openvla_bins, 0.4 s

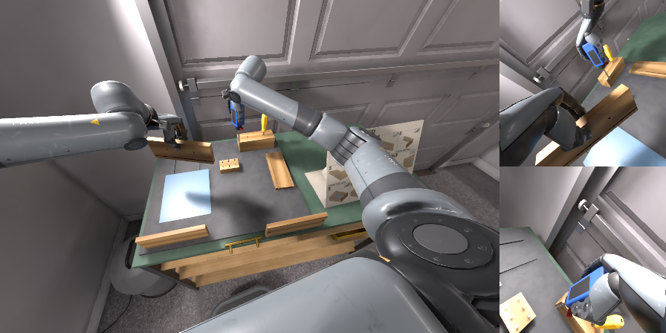R -54 -205 687, 2 66 75, -48 -65 59, 37, tips 16 21 123, 26 72 125, 6 77 125, -14 67 121. L -235 -74 554, 0 66 75, -20 74 -65, 11, tips 17 -34 123, 25 -62 124, 6 -62 124, -14 -61 121. Base. Camera 635, 0 -66 -75

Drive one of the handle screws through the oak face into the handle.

117 151 114 131 125 120 58 128 128 128 128 128 128 128 128 128 128 128 128 128 128 128 128 128 128 0 128 128 128 128 128 128 128 128 128 128 128 128 128 128 128
